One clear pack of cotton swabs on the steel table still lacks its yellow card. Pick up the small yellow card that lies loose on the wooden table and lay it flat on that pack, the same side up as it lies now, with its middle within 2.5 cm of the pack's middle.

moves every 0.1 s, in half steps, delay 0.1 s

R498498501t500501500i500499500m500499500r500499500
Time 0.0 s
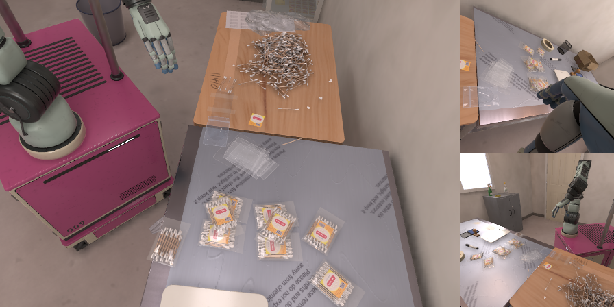C555 R466615402500600501562501421080t513490603i518589604m503590605r489590602l476588586e348538412

R511504504502504499500t500509501i500491501m500491500r500491500l500493504
R528512509503512501500t500511501i500487501m500488500r500488500l500491504
R548522513505520502500t500515501i500486501m500488500r500488500l501491504
R566530518507524501500t500513500i500488500m500488500r500488500l501491503
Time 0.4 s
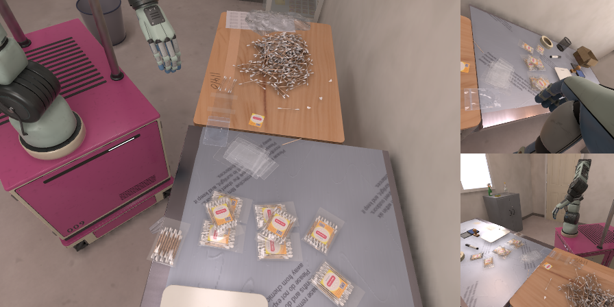C555 R472618404499600503555503417064t513501605i518576606m503579605r489579602l477579590e357536411

R578538521507528501500t500504500i500499500m500499500r500494500l500495502
R582542523508530503500t501517499i500492500m500494500r500494500l500493501
R584544524508532503500t500502500i500500499m500498500
R584546522508532503500t501515498i500492499m500494499r500497500
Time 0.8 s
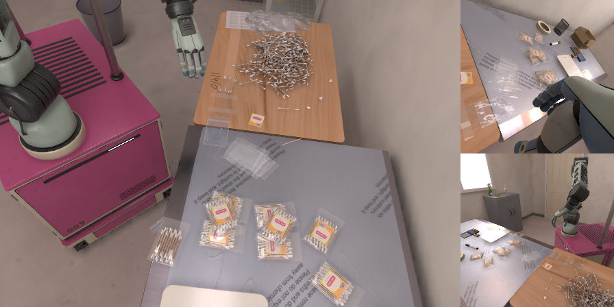C555 R489627409499600509535509407043t513514604i518568606m503572605r490570602l477571592e384537406

R584550522510534502500t500496500i500500499m500497500
R582550523509532500500i500500501
R579552522509532500500i500502501
R576556521510532502500
